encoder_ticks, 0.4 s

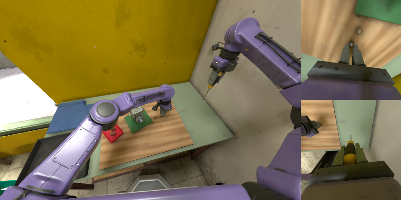R joints 114 57 88 82 -23 -143 -115, 528 -360 328, 0 0 -100, 31 -95 0, 30. L joints 91 -15 68 46 -47 -89 24, 535 -121 51, 0 0 -100, 88 48 0, 14. Torso joints 687. Base. Camera 129 -6 642, 67 -4 -74, -7 -100 0
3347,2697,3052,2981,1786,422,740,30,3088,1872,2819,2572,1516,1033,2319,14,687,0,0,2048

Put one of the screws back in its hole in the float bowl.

3347,2697,3052,2981,1786,422,740,0,3067,1863,2805,2553,1506,1052,2303,14,687,0,0,2048
